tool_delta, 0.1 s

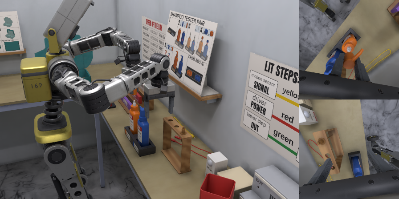R 37 526 1044, 0 100 0, -93 0 -38, 90. L -76 533 1296, 0 100 0, 63 0 77, 26. Base. Camera 793, 0 41 91, 100 0 0

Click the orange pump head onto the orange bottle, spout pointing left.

R500500500 L500499510500500501487
